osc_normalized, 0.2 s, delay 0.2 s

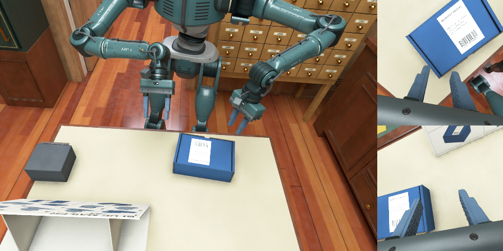R 493 -11 200, 64 12 -76, 5 -99 -11, 60. L 463 263 190, 16 -15 -97, -73 -69 -1, 34. Base. Camera 1065 164 809, -67 -7 -74, -19 98 8

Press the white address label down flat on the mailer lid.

[0.000, 0.000, 0.000, 0.000, 0.000, 0.000, -0.10, 0.019, 0.172, 0.021, -0.053, 0.008, 0.357, 0.14, 0.000, 0.000, 0.000]
